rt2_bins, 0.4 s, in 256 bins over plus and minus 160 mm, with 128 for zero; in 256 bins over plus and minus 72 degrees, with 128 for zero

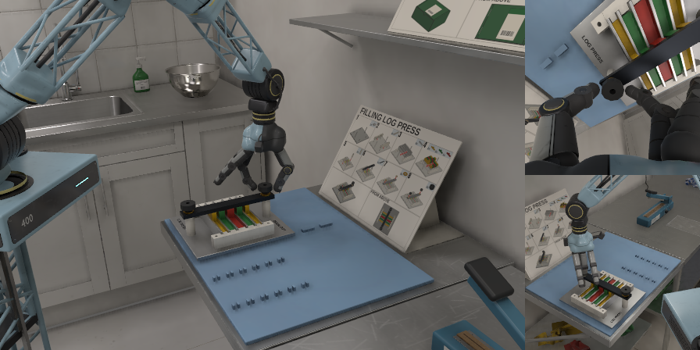R 551 424 920, -3 0 -100, -100 -4 3, 45, tips 0 -35 176, 30 124 157, 0 33 178, -30 125 157. Camera 896 -881 1489, -24 90 -37, 97 24 -4

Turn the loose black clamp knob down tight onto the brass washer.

0 128 127 128 128 128 205 180 128 128 128 128 128 128 128 128 128 128 128 128
